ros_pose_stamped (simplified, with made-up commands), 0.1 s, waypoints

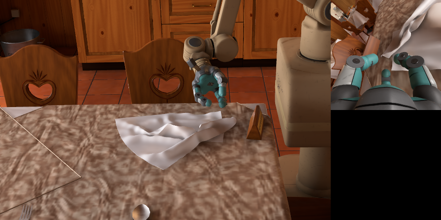R 406 333 828, -33 86 -39, 48 -20 -85, 39, tips 0 -30 119, 26 15 120, -26 15 120. Camera 424 1849 1603, 8 -88 -47, -100 -7 -5
pose: {position: {x: 0.4060, y: 0.3330, z: 0.8279}, orientation: {x: -0.775, y: -0.305, z: -0.007, w: 0.554}}
gripper: {position: 0.0393}
thumb: {thumb_x: 0.0000, thumb_y: -0.0298, thumb_z: 0.1194}
index: {index_x: 0.0261, index_y: 0.0150, index_z: 0.1197}
middle: {middle_x: -0.0263, middle_y: 0.0152, middle_z: 0.1197}

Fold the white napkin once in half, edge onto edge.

pose: {position: {x: 0.4281, y: 0.3382, z: 0.8784}, orientation: {x: -0.841, y: -0.289, z: -0.007, w: 0.458}}
gripper: {position: 0.0418}
thumb: {thumb_x: 0.0000, thumb_y: -0.0302, thumb_z: 0.1193}
index: {index_x: 0.0271, index_y: 0.0160, index_z: 0.1197}
middle: {middle_x: -0.0270, middle_y: 0.0159, middle_z: 0.1199}
